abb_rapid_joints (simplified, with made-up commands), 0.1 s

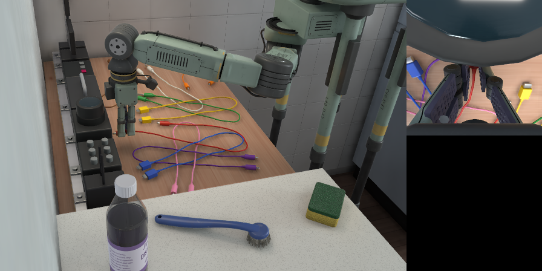R joints -61 104 83 87 -104 -97 -29, 758 148 58, 0 0 -100, 1 -100 0, 12. Torso joints 578. Base. Camera 931 1130 714, -31 -77 -56, -94 33 7
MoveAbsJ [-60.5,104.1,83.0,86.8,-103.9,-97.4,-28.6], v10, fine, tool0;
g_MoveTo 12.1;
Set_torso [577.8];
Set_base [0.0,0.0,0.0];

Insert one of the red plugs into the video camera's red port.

MoveAbsJ [-59.6,104.0,83.1,85.4,-103.6,-97.5,-28.1], v60, fine, tool0;
g_MoveTo 0.0;
